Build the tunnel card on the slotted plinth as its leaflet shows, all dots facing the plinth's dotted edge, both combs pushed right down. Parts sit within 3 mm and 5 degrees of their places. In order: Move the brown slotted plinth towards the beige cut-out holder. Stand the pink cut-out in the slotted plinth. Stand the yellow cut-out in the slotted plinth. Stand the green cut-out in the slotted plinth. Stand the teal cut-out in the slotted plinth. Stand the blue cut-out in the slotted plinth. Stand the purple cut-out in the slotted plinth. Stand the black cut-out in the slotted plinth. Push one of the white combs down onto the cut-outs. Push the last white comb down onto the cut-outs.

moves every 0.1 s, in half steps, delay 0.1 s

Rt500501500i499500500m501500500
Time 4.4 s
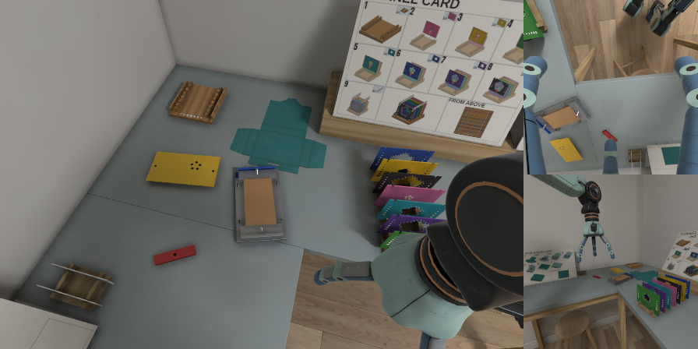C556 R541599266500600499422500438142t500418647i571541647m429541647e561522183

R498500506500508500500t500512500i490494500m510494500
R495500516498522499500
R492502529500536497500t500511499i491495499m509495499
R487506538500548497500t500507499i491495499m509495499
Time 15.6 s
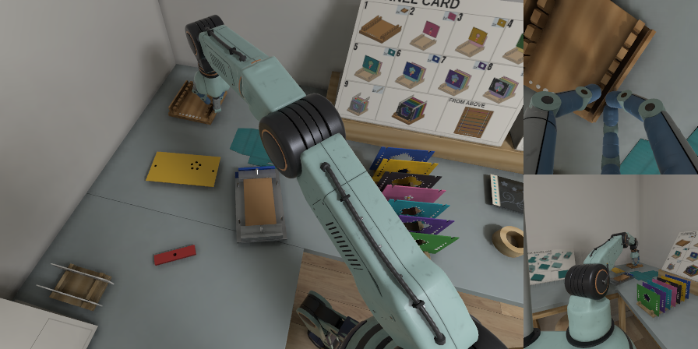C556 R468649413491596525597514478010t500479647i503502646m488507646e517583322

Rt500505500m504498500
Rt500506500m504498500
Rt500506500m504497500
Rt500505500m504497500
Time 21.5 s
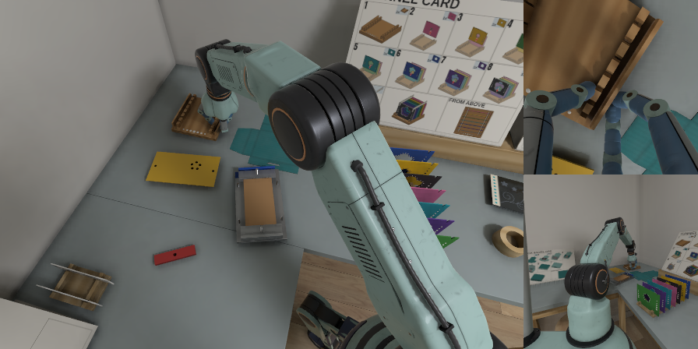C556 R474654396490597522596515476013t500473647i504507646m494507645e520563311

R501500498
hold
Rt500520492i481486485m518487486
Rt500509497i491493494m508494495
Rt500499500i501500500m499500500
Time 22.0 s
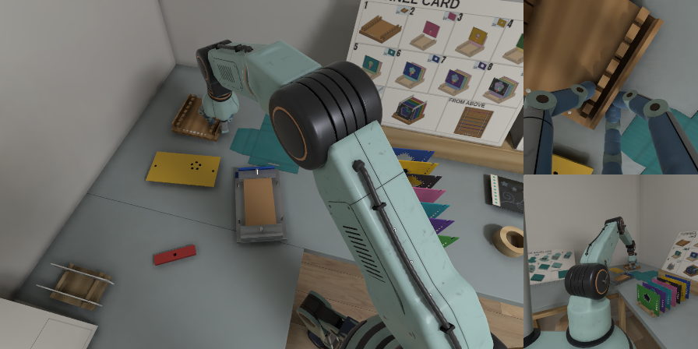C556 R474654396490597522596515476014t500473647i505507646m494507645e520562311

Rt500498500i502501500m498501500
Rt500496500i504502500m496502500
Rt500491499i516508500m485508500
Rt500491499i518508500m483507501
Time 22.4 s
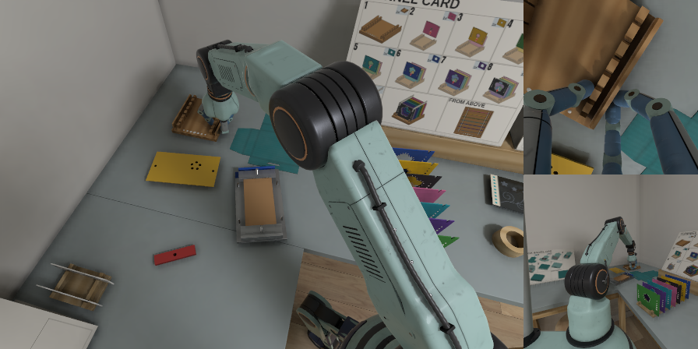C556 R474654395490597522596516476021t500469647i508508646m491508645e520562311

Rt500497499i515506500
Rt500504500i508502500
R497500500t500509500
R494500501m499500500
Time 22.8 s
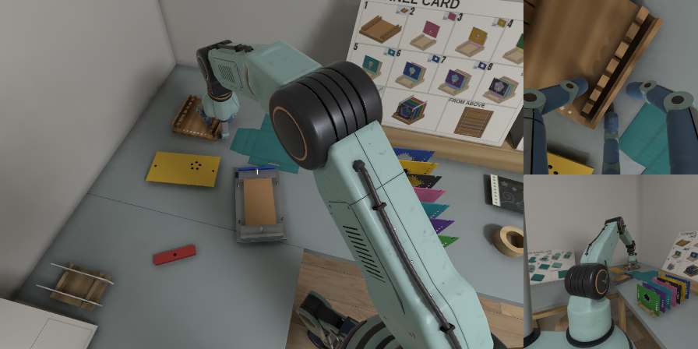C556 R474654395490597522596516476045t500465647i524515646m475515647e520563312

R495500506497500500500
R501500513492500501500
R506502519486500502500
R507502525480498503500
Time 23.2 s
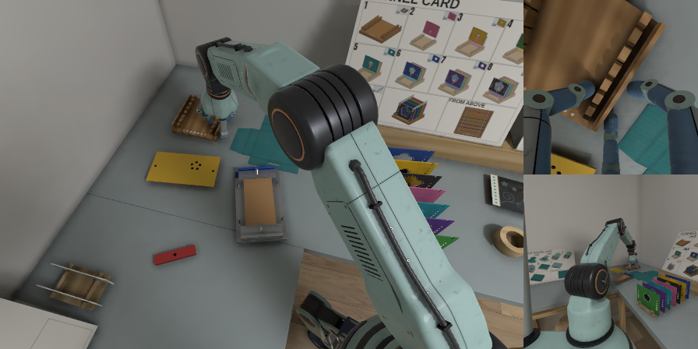C556 R473654398489598516596515475042t500471647i525515646m475515647e520567315

R506502522482498504500
R505502516488498503500
R503500507493498503500
hold
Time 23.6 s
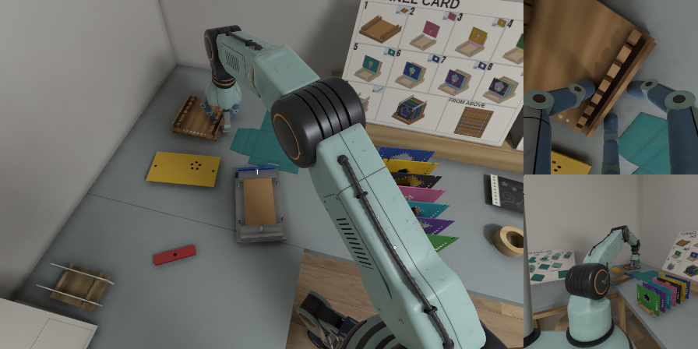C556 R474655401487599506596515475042t500471647i525515646m475515647e521576321

R500500500
hold
Rt500502500i498499500m502499500
Rt500505500i496498500m504497500
hold
Rt500505500i496498500m504497500
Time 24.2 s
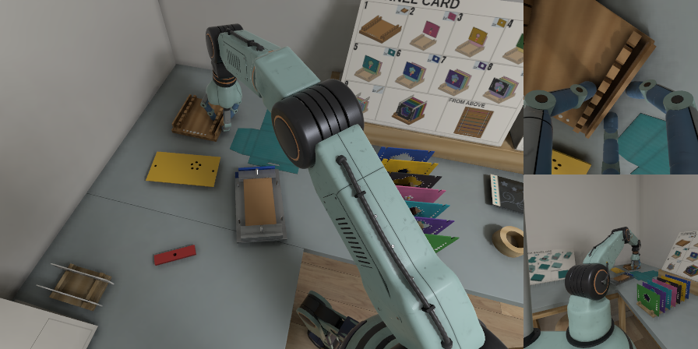C556 R474655401486599506596515475036t500474647i522513646m478513647e521576321

Rt500499500i496497500m504498500
Rm505498500
Ri496497500m505497500
Ri496497500m505497500
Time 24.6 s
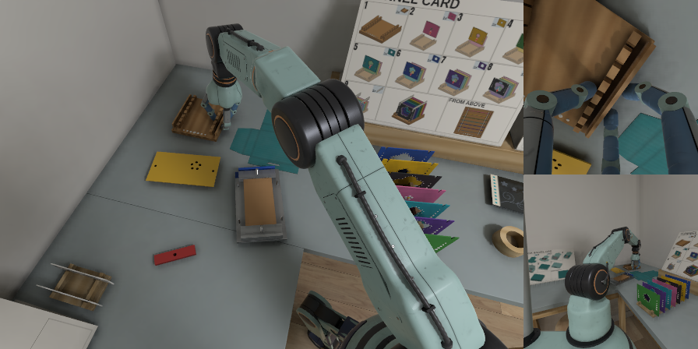C556 R474655401486599506596515475030t500473647i518511647m482511647e521576321

Ri496497500m505497500
Ri495497500m505496500
Ri495497499m505496499
R499498502i495496499m506495499
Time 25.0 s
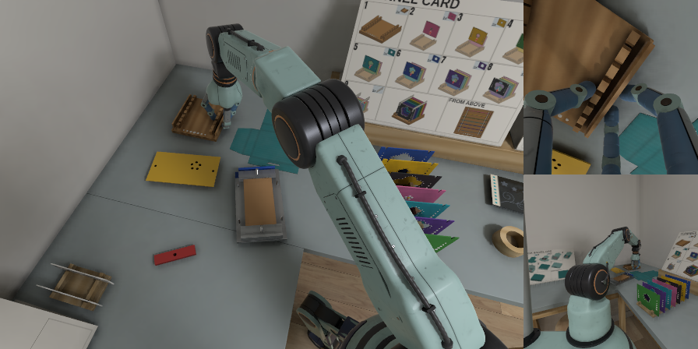C556 R474654401486599506596515475024t500472647i514509647m487509648e521576321

Ri495496500m506495499
R500496500m506496499
R498494499i495496499m506495499
R498490499i494496499m506495499
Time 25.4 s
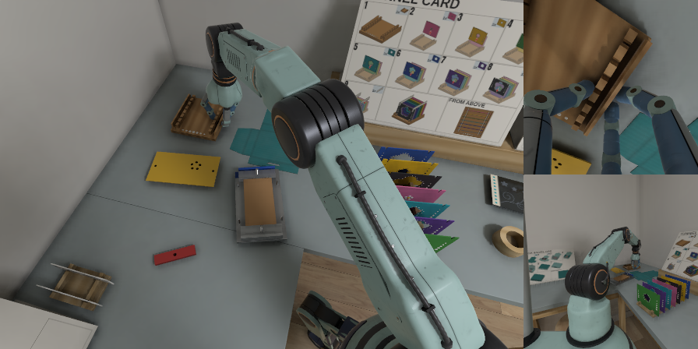C556 R474654401486599506596515475019t500470648i510507647m492506648e521576321

R500486500i494496499
R502482501i495496499
R500480500t500510497i492494495m509493494
R500480500t500518493i483489487m519488486
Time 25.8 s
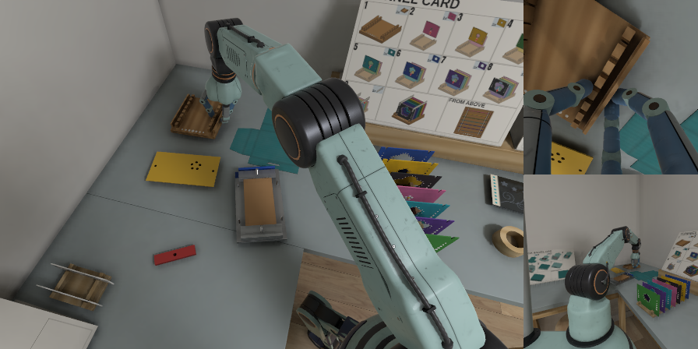C556 R474650401486599506596515475016t500469648i507505647m494505648e522575321

R500482500t500526488i475485478m527483477
R500488500t500527488i475484479m527483477
R500494500
hold
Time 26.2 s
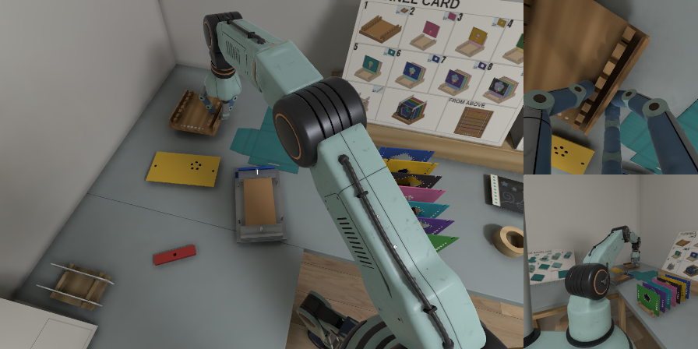C556 R474648401486599506596515475013t500471647i505505646m495505647e522575321

hold
R501490498
R505480496
R516472492
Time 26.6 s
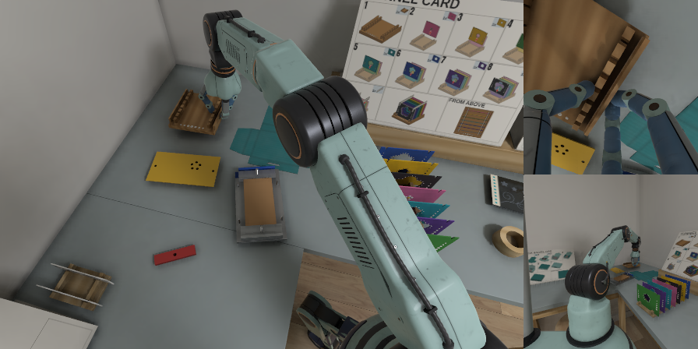C556 R475646401486599506596515475013t500471647i505505646m495506647e522573320

R526468484500498503500
R542464473500496503500
R559468463500494500500
R572474455500492500500
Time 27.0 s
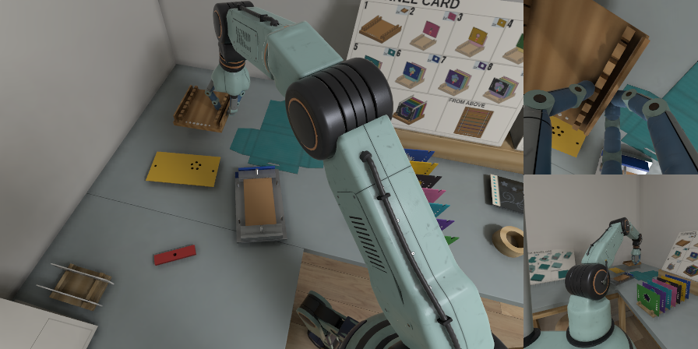C556 R484640395486599506596515478013t500471647i505505646m495506647e527560314

R580480447500492500500
R585486440500492500500
R586490439500490500500
R584494438500490500500
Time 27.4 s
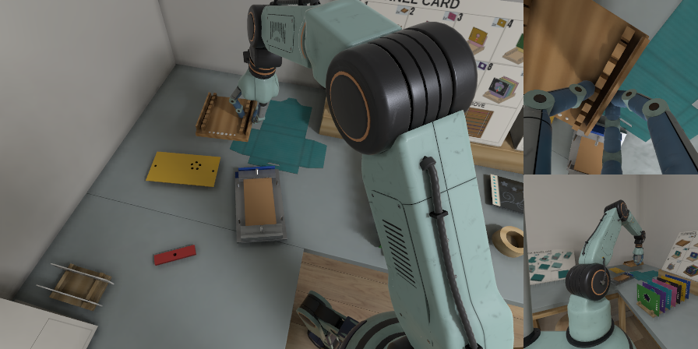C556 R502637383485599505597516484013t500471647i505505646m495506647e536544302

R583496436500492500500
R581498435500492500500
R581498435500492500500
R581498433499490502500
